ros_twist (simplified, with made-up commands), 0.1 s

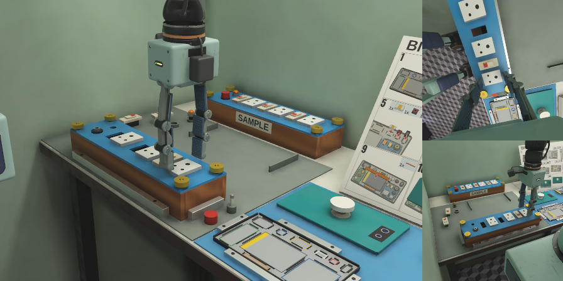R 375 -84 892, -1 1 -100, 100 1 -1, 57. Base. Camera -69 -619 1200, 64 67 -38, 73 -68 2

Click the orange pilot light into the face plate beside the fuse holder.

twist: {linear: {x: 0.111, y: 0.123, z: 0.034}, angular: {x: 0.00, y: 0.00, z: 0.00}}
gripper: {position: 0.028}
cmd_vel: {linear: {x: 0.000, y: 0.000}, angular: {z: 0.00}}
